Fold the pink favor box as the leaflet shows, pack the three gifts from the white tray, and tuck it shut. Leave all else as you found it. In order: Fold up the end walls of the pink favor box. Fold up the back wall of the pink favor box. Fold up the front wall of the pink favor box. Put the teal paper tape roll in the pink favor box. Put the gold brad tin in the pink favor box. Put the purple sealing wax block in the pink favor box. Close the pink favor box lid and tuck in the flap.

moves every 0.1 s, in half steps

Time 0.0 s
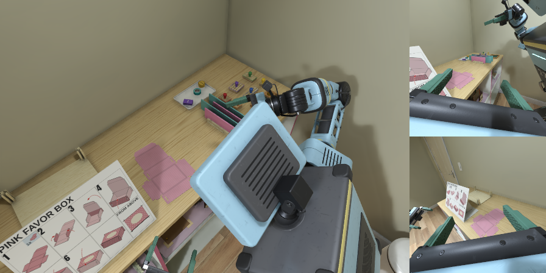C551 R518671404405529493491495599110e626687450 L476710315524507597593528475110e495765223

hold
R500494500 L500494500e499492496
R502482499e505480496 L500482500e501474487
R503466498e510462493 L502466499e500454483
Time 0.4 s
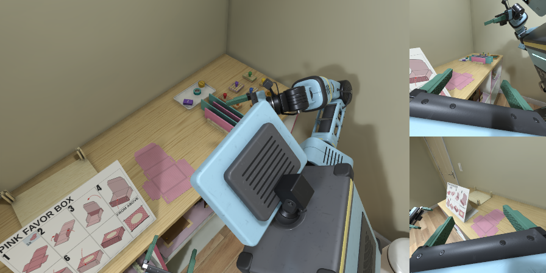C551 R518668404405529493491495599110e626685450 L477707315524507597593528475110e495762221

R502452499501500502500e513448491 L502452499501500502500e497442482
R502446499e513442488 L500446500e494440485
R501450502e512444489 L500450500e495444489
R501458502e510452493 L500458500e500452493
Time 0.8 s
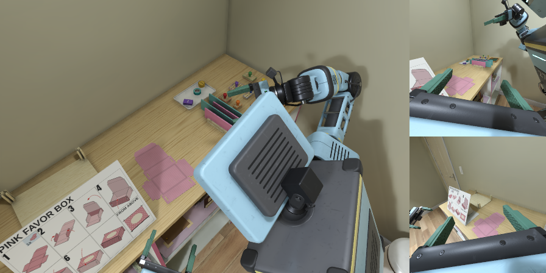C551 R518657404404529493491495599110e629673447 L477696315524507597592529475110e494750218

R500460500e508454494 L500460500e502454493
R500460500e508452494 L500462500e504452492
R498462501e508450494 L500462500e506450491
R498470501e508456497 L497470500e511454492
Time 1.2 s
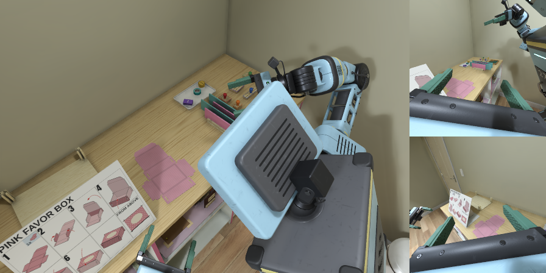C551 R518648404404529493491495599110e631663446 L477687315524507597592529475110e495739216

R497488502499500498500e504472499 L497488500499500498500e513470491
R496500501e500488500 L498500501e507488492
hold
hold
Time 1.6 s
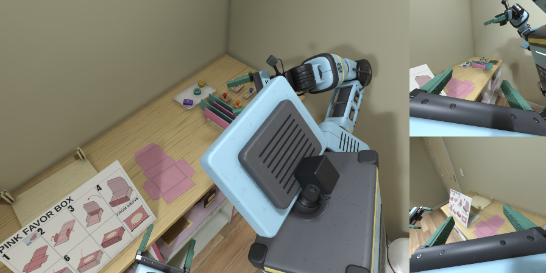C551 R518648404405529492491495599110e631659446 L476687315524507597593528475110e496736215

hold
hold
R501498502
R500500507497502500500
R498502514493504500500 L500500500
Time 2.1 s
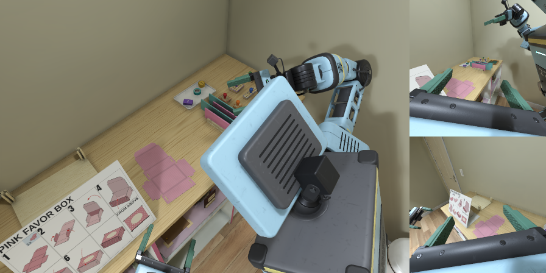C551 R518648405405529493491496600110e631660446 L476687315524507597592528475110e496735215

R497504522487506499500
R497506530482508499500
R496508538479508498500e494534512
R492514543474510499500e492540513
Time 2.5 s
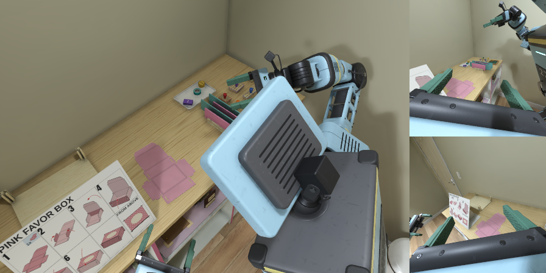C551 R517649411405529494496508600110e630666448 L476687315524507597592528475110e496735215

R489520545470510497500e485548516
R485526548466512495500e481554519
R483534547462512493500
R477542544461510491500
